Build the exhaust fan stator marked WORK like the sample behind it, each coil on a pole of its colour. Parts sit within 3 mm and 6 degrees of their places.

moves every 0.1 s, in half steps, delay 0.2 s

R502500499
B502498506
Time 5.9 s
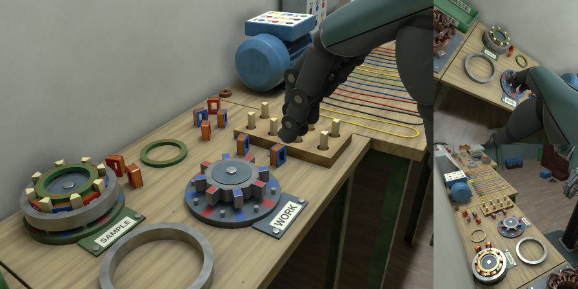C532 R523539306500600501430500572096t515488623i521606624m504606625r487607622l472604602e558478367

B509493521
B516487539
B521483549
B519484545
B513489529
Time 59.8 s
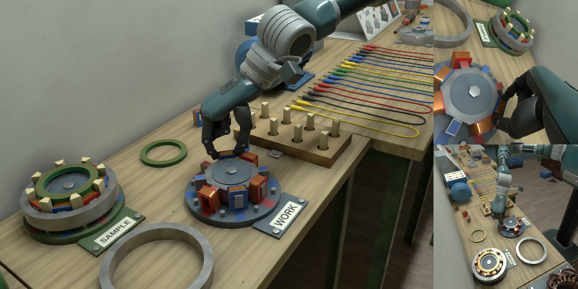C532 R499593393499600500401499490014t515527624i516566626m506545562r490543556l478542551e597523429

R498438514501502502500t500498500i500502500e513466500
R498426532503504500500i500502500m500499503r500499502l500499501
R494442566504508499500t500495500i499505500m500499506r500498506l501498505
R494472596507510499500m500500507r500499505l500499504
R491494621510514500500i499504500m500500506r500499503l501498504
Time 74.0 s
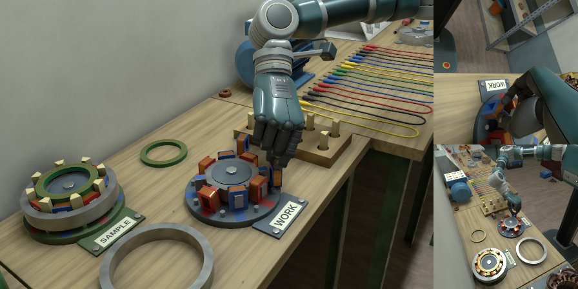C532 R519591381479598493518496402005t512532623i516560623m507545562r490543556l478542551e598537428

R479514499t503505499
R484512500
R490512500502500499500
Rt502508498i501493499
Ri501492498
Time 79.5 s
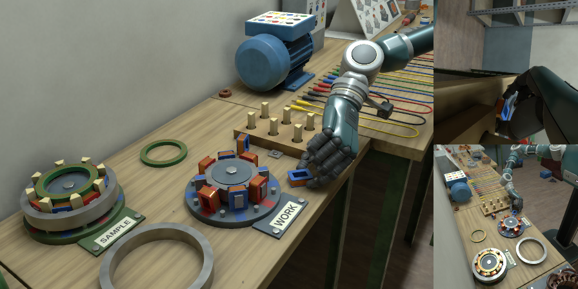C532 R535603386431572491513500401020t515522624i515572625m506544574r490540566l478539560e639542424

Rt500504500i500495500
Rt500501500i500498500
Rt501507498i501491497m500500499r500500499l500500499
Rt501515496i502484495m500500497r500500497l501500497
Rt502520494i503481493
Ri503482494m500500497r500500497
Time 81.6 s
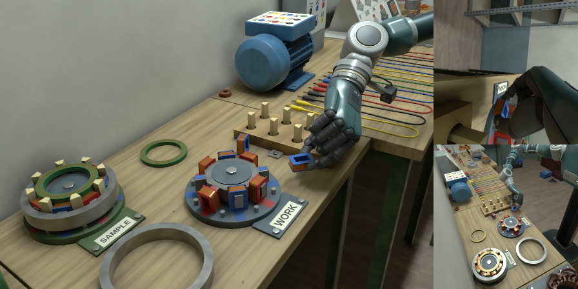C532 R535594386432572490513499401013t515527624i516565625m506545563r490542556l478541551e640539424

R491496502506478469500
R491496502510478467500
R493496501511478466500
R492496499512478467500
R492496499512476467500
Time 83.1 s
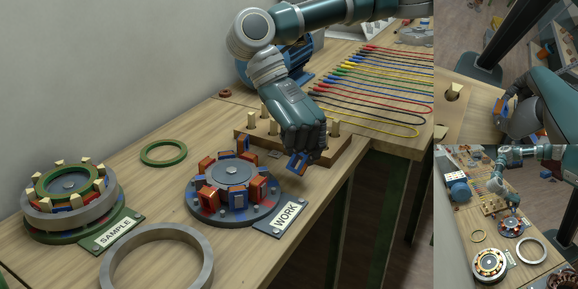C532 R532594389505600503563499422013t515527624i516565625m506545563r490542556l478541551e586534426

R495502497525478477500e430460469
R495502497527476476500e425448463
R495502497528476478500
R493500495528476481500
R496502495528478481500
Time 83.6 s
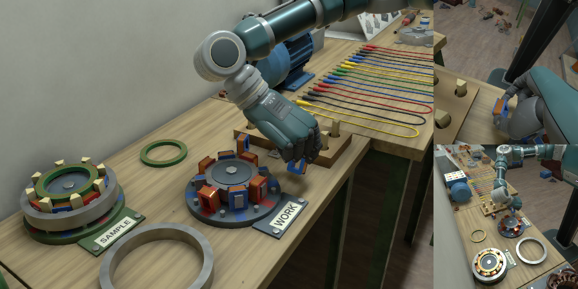C532 R531594389523594527577499436013t515527624i516565625m506545563r490542556l478541551e569527418

R496502495529478482500
R496502495530478484500
R496502495527480486500
R499504496521482488500
R500504497515488493500
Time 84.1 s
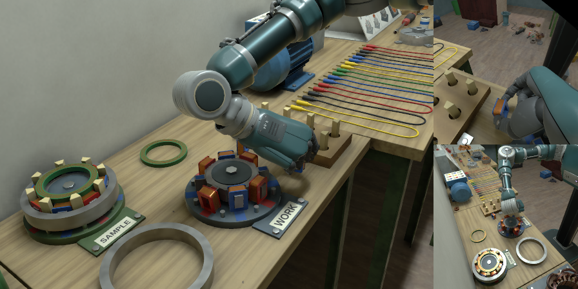C532 R530594390530579554588499452013t515527624i516565625m506545563r490542556l478541551e556526408

R500502497510494497500
R500500497504498499500
hold
hold
hold
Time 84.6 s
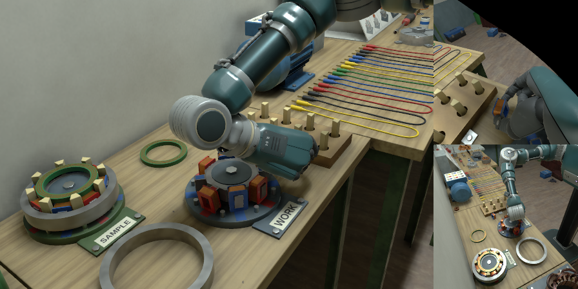C532 R530595390529570566592499460013t515527624i516565625m506545563r490542556l478541551e551526404

R500504497e493492495
R500508497
R500508497501500502500
R502510499
hold
hold
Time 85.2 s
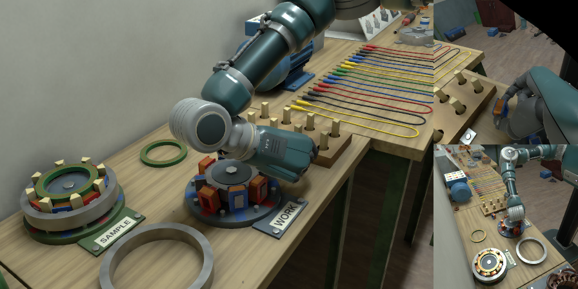C532 R529596390528570565592499461013t515527624i516565625m506545563r490542556l478541551e550526403

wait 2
R500500497
R500502497
R500504497
R500506497
R500506497
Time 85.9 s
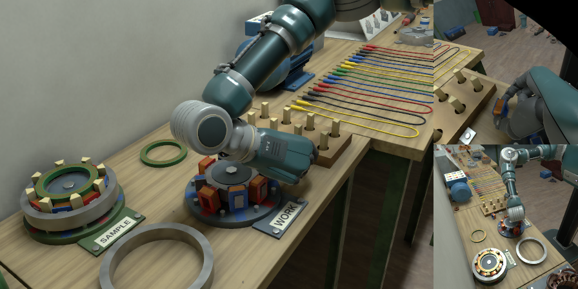C532 R530597390528570566592500461013t515527624i516565625m506545563r490542556l478541551e550526403

R500506497
R500506497
R500498497
hold
hold
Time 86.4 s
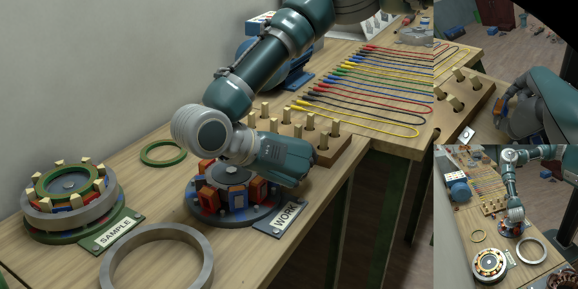C532 R529598390528570566592500461013t516527624i516565625m506545563r490542556l478541551e550527403

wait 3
R502502499
Rt502515496i502486496r500501500
R500502497t500505499i500495499
Rt500499500i500501500r500499500
Ri500501500r500499500
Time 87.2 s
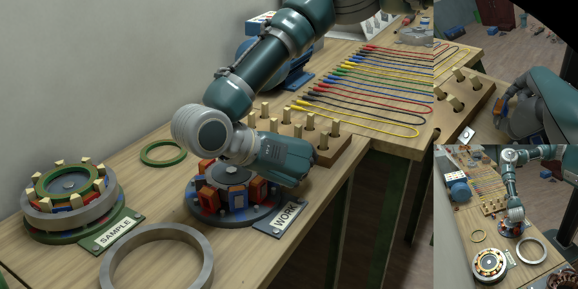C532 R530598390528570566592500461013t516526624i516566625m506545563r490542556l478541551e550527403

Rt499498500i500502500
Rt499498500i500502500
Rt499494500i500506500m500500502r500500501l500499501
Rt500492500i500508500m500499506r500499502l501498503
Ri500507500m500498507r500499506l500498505
Rm500499507r500499504
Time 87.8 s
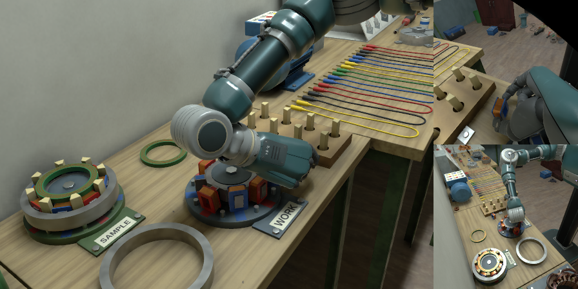C532 R529599390528570566592500461021t515522624i516571625m506545564r490541557l478541552e550527403

Rt500499500m500500506r500500503l500500503
Rr500500502
Rr500500502l501500502
Rm500500501r500500502
Rr500500502l501500502
Rr500500502
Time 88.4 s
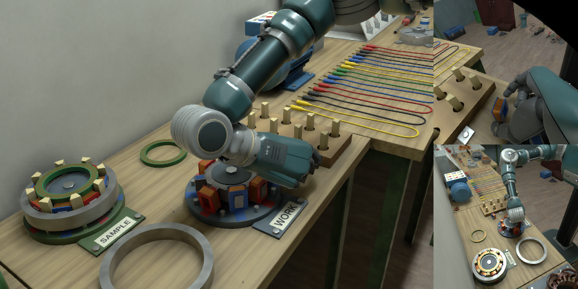C532 R529599390528570566592500461028t515516624i516576625m506543574r490540563l479539558e550527403

Rr500500502l500500502
Rl500500501
R502498499
R502488499
R500472497
R500446497
R500426497e500434497
R502434496e501432494
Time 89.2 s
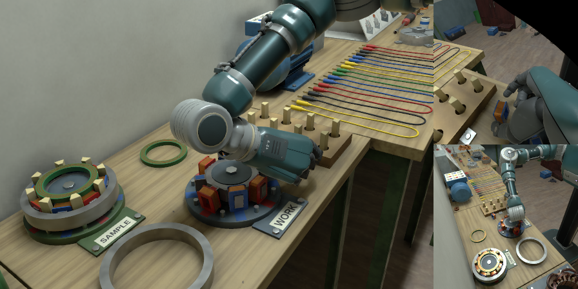C532 R530596390528570566592500461028t515517624i516576625m506543574r490540566l479539560e550526403

R500454497498500501500e502452496
R502480499490500503500e513482510
R501488502483500508500
R503496500476500511500
R501496502471500512500e530486525
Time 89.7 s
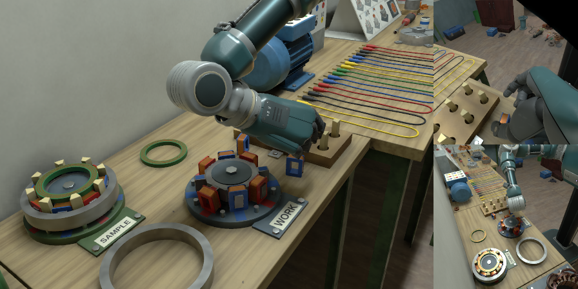C532 R530584390527573562592500461028t515517624i516576625m506543574r490540566l479539560e552514404

R502496503469500512500e533472522
R501496502470500514500
R501496502470500514500
R502498503468500515500
R502498503467500513500
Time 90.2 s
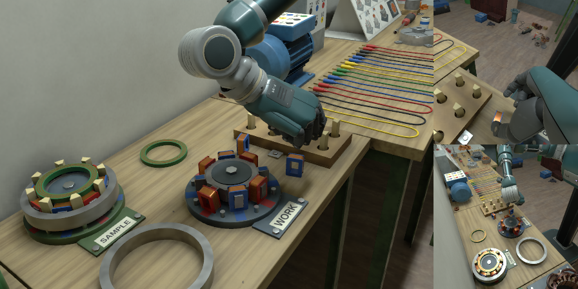C532 R530583390518589542592501461028t515517624i516576625m506543574r490540566l479539560e560510410

R502496503467500513500e544506529
R501496502470500514500
R502498503470500514500
R504500502473500511500
R504500502477500510500
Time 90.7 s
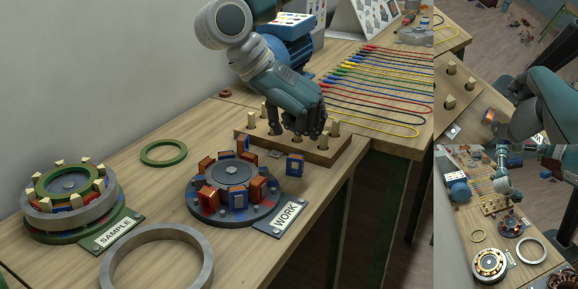C532 R530583391508598519592500461028t515517624i516576625m506543574r490540566l479539560e571511418

R502498499485500507500
R500498497491500505500
hold
hold
R499500498500500500500
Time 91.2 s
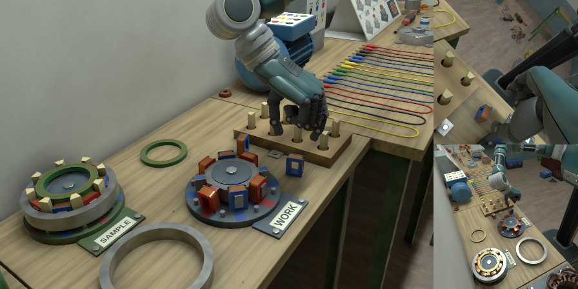C532 R530583390500600501592500461028t515517624i516576625m506543574r490540566l479539560e577514422

hold
hold
R502500496503500498500t500501500
R502504496508500497500t500506500i500494500l500500499
R499518496517500492500t500502500i500498500l501500500e474496487
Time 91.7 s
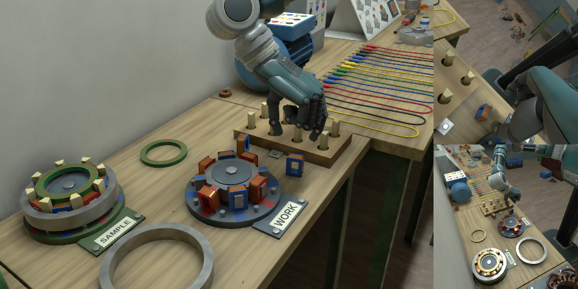C532 R530583391500600501592500461028t515517624i516576625m506543574r490540566l479539560e578514422

R499532496524500489500t500504500i500496500
R498538494523500490500t501511498i501490498m500500498r500500498l500501498
R499532496515500493500t500501500i499500500m500500501r500500501l500500501
R502520499m500500501r500500501l500500501
Rt499494501i499506501
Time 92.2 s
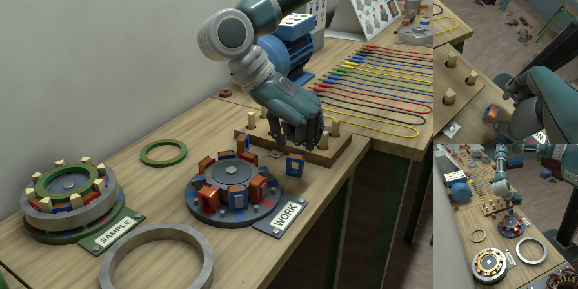C532 R530589391506599514592500461020t516522624i516571625m506543574r490540565l479539559e571515419

hold
hold
R499504496
R499510496502500499500
R500518497
R500522497t500503500i500497500
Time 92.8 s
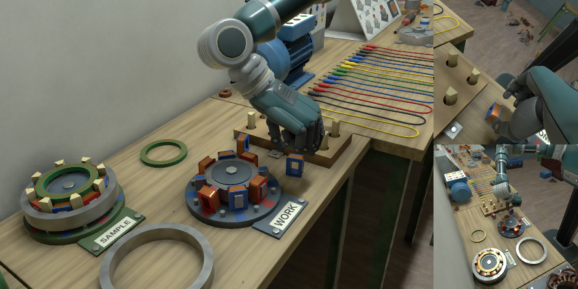C532 R530591391508598517592500461023t515520624i515573625m506543574r490540566l479539560e570516418

R500522497t500506500i500495500
R500516497i500495500
R499508498t500505500i500495500
Rt500504500i500495500
R500500497t500504500i500499500
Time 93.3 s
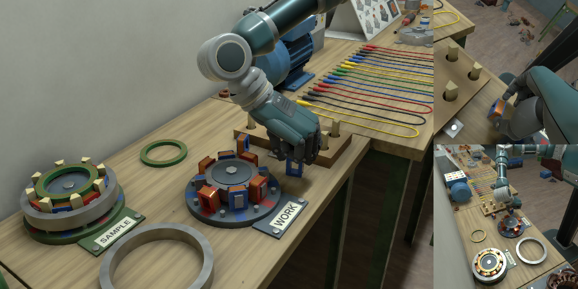C532 R530596391508598517592499461016t515525624i515569625m506543574r490540566l479539560e569519418

Rt500506498i500493498m500500499r500500499l500500499
Rt501513496i502486496m500500497r500500497l500500497
R502494499t502519494i503480493l501500497
R502482499i503481494m500500497r500500497e503486500
R495456497500504500500i503481494m500500497r500500497l501501497e500470497
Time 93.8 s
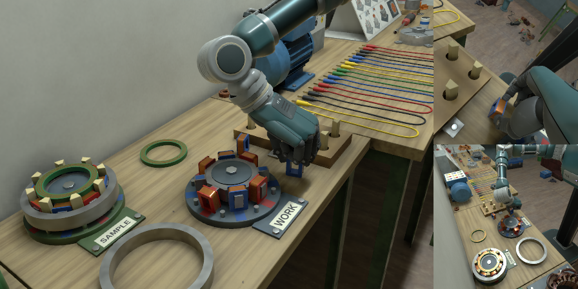C532 R530597391508598517592499461012t515527624i515567625m506543573r490540565l479539558e568519418

R484426492500510500500t502519494m500500497
R459418484500524500500m500500497r500500497
R427432476500542500500m500500497r500500497l500500498
R398460468500560500500e441502460
R377482464500574500500m500500497r500501497l500500498e430516450
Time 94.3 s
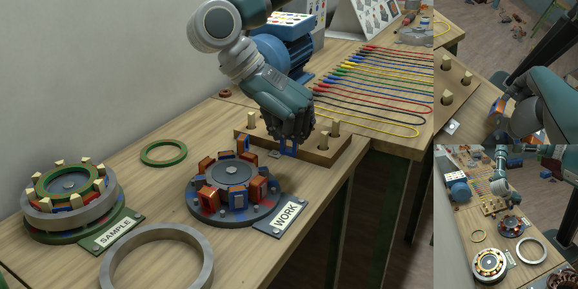C532 R525583389510598516587499451012t515528624i516566625m507544568r490540561l479540555e568513417

R369496460501580502500e428526445
R368500459501582502500m500500497l500501498e427534440
R379500463501574502500e440530440
R398502468501562502500m500501498r499501499e448538447
R429516477501546502500e465540462
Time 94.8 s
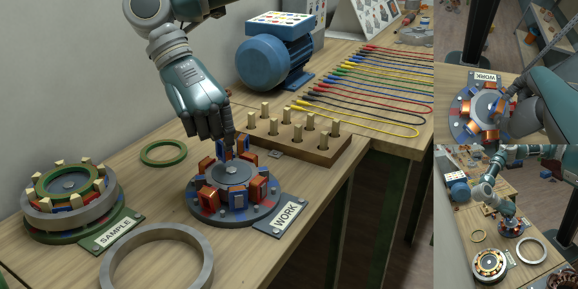C532 R494579380518598507540499408012t515528624i516566625m507544564r490541557l479540552e552517405

R462542487501526502500
R485560494501512502500m500501500r500501499l500501500
R496562495
R500546497
R502522499
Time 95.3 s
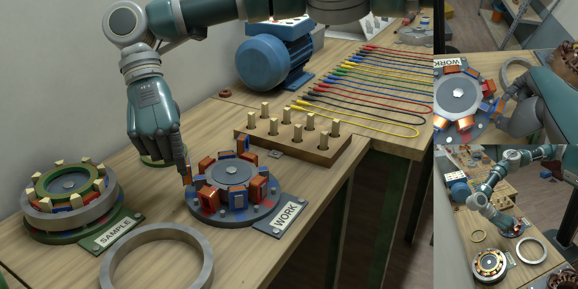C532 R481588376519598502513500401012t515528624i516566625m507545563r490542556l478541551e544526396

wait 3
R502500496
hold
R503502498500502500500
R504502499
R504504499499504498500
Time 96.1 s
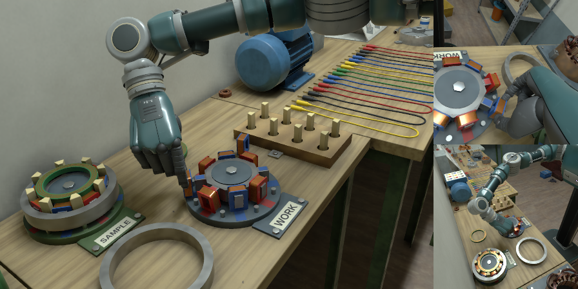C532 R481592376519598503513500401013t515528624i516566625m507545563r490543556l478542551e544529395

R506502498
R510502500
R514500499
R520498500
R523498500
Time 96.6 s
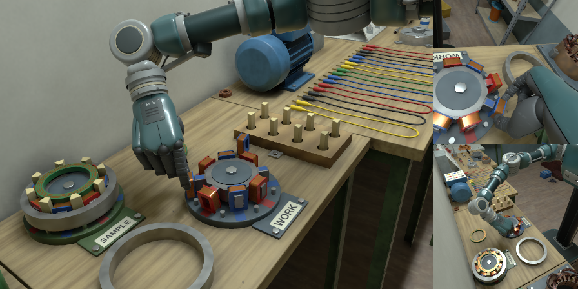C532 R482593376520598502511499401013t515528624i516566625m507545563r490543556l478542551e545530397

R524500501
R518500501
hold
R505500496
hold
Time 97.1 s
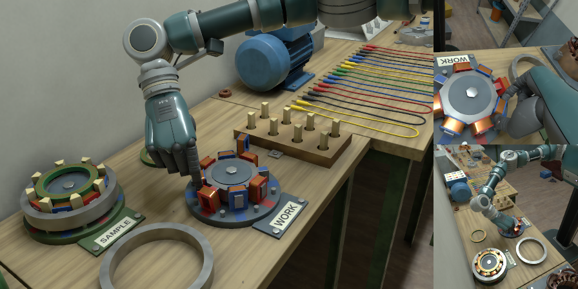C532 R487593377519598502511500401013t515528624i516566625m507545563r490543556l478542551e550529403

hold
hold
R503498498t502510498i501490498
R503494498t501500500i500499500
R503480498t500499500i500501500e499488498
R504464499498500501500t500498500i500501500e504476505
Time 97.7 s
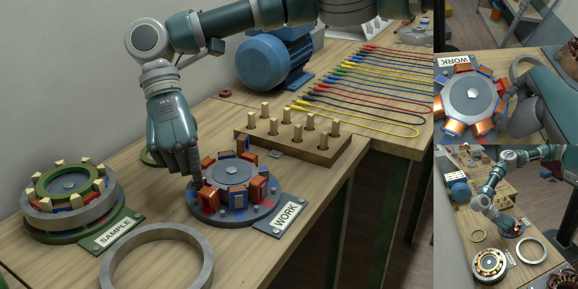C532 R487593377519598502511499401013t515527624i516567625m507545563r490543556l478542551e550529403

R508438507499504506500i500501500
R514426517499510508500m500499502r500499502l500499501
R525440539500518516500t500495500i500505500m500499506r500499504l501498503
R539470556500524523500m500498507l501497504e597476571
R550492570501530530500m500499507r500499506l501499505e618484578
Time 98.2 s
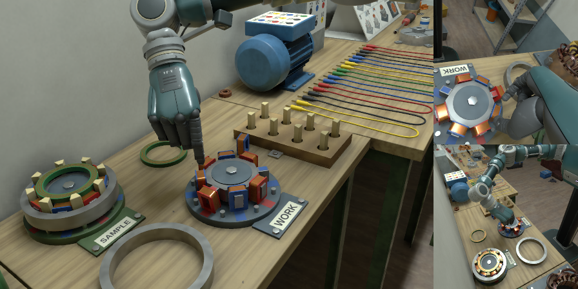C532 R489581380515599500507499400016t515525624i515568626m507545564r490542557l478541552e554522407

R554496575503532533500m500500506
R554500575504534535500r500499505l500500502
R553500573507534535500r500500502l500500502
R552514569508534532500r500500502e626512533
R548530564509530528500l500500502e613512520
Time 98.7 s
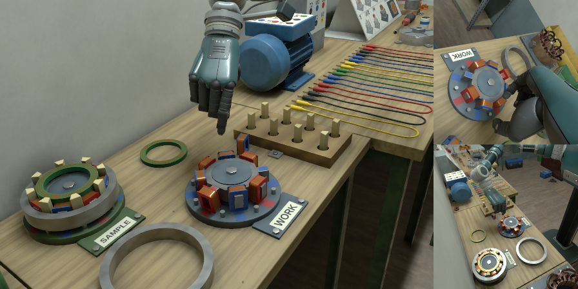C532 R500579398488599502480500402022t515521624i516573625m507544574r490540565l479539557e583518425

R537552550510524523500
R526562536508516517500
R514550517503508508500
R505528506
hold
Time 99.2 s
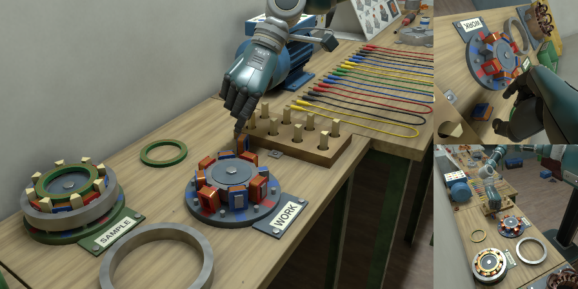C532 R509589412470595513460500408022t515521624i516573625m507544574r490540566l478539559e608523430

hold
R500498497501502502500
hold
R500498497500500500500
R500502497
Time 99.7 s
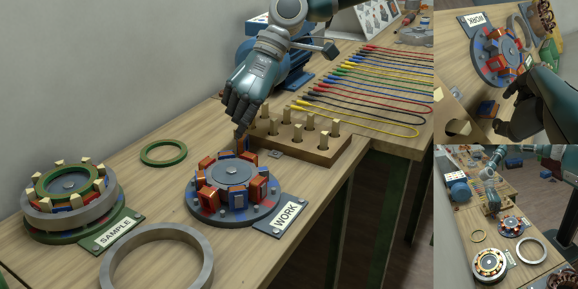C532 R509591412470594514459500409022t515521624i516573625m507544574r490540566l478539559e609525430

R500508497
R500516497
R500520497
R500524497t500504500i499495500
R502520499501500502500
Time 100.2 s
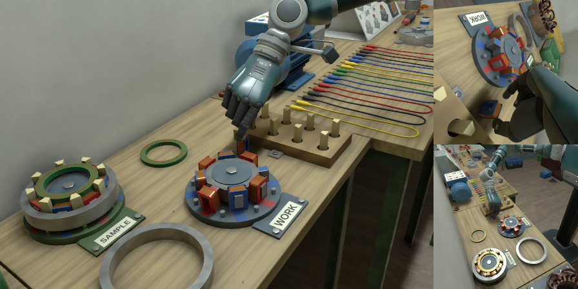C532 R509593412470594513459500409022t515521624i516573625m507544574r490540566l478539559e609525430

R502512499i499495500
Rt500503501i500494500
Rt500503501i500494500
Rt500504500i500499500
R500500497t501505499i501495499
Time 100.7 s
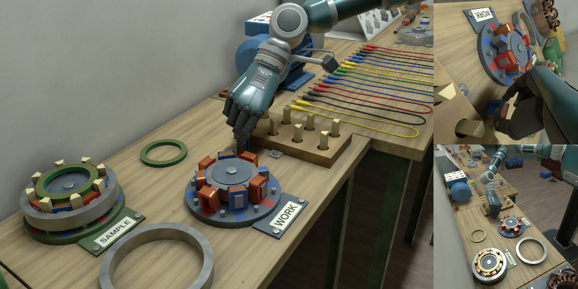C532 R509597412469594514459500409015t515525625i515567626m507544574r490540566l478539559e609528430

Rt501512496i502487496m500500498r500500498l501500498
Rt502518494i504479493m500500497r500500497
R500492497t502519494i503479493m500500497l501501497e500492500
R500482497t502520494m500500497r500500497e503488500
R503456490500496500500m500500497r500500497l501500498e506482501
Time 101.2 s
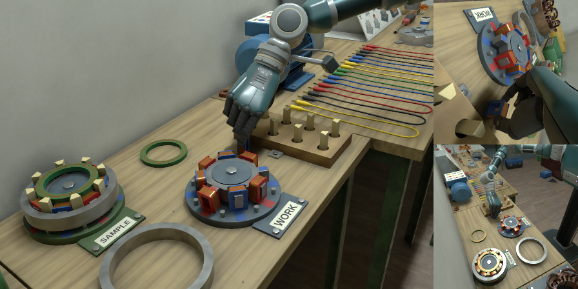C532 R509597412469594514459500409013t515526624i516565625m507544572r490540564l479539558e609528430

R508430478500490500500m500500497l500500498e510474500
R517414456500480500500m500500497r500500497l500500498e507468499
R529430426500464500500e504476499
R539456401500450497500m500500497r500501497l500501498e497490500
R543480387500442497500e484498500
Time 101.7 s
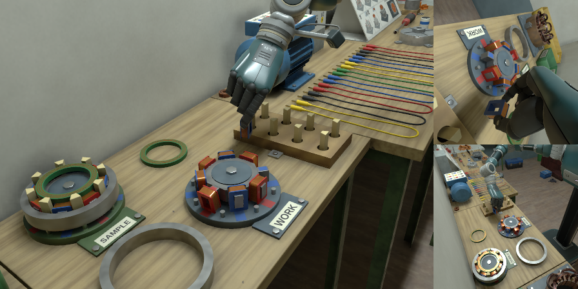C532 R512583407468594511468500405013t515527624i515565625m507544567r490540560l479540554e610522430

R539498395499446498500m500500497r500501498l500501498e476504499
R532514418499458498500e476508499
R520532448500474500500m500501498r500501498l500501498e482514499
R509556475500488500500
R503564490
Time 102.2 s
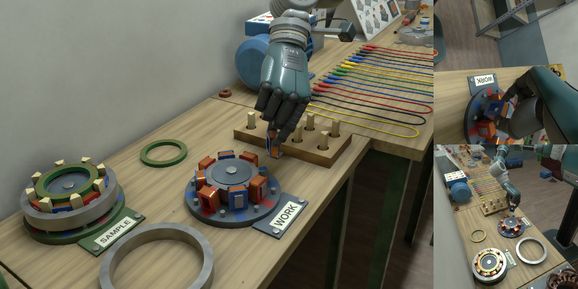C532 R521581383467595497510500400013t515527624i515565625m507544564r490541557l478541552e607521430

R502546499
R500522497
R500508497
hold
hold
